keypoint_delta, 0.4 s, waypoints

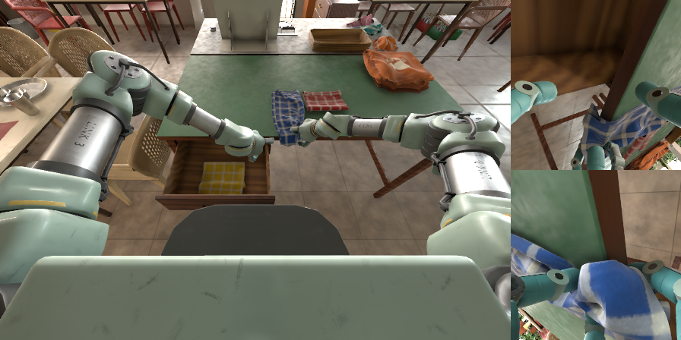R 197 586 565, -24 76 60, -66 32 -68, 27, tips 0 -21 141, 28 22 146, -7 3 135. L 15 555 467, 26 77 58, -66 -30 69, 79, tips 0 48 147, 41 -24 147, -41 -24 146. Base. Head 0 58. Camera 1389, 0 85 53, 100 0 0

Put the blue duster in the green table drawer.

R501493498524487526474511474t500482506i506497501m471518512 L500500500497498502503501496t500500500i500500500m500500500 B500500500 E499499
